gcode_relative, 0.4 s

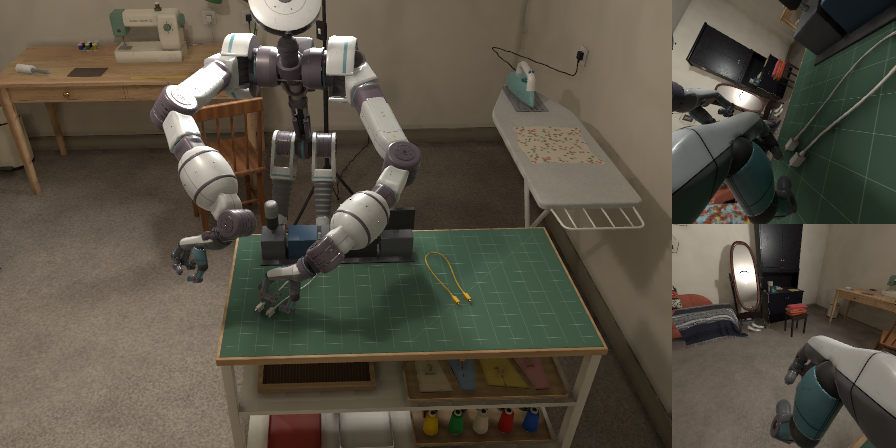R 879 -198 138, 39 -28 -88, -59 -81 0, 16, tips 24 33 133, 26 83 135, 9 55 93. L 884 62 44, 42 -26 -87, 42 91 -7, 15, tips 24 -33 133, 26 -83 135, 9 -54 93. Base. Camera 2213 404 1319, -81 -9 -58, -11 99 -1

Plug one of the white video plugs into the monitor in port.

T1 G91 G1 X0.0 Y0.0 Z0.0 A0.0 B0.0 C0.0 S15.1
T2 G91 G1 X9.0 Y13.8 Z-24.2 A0.0 B-0.2 C0.7 S15.4
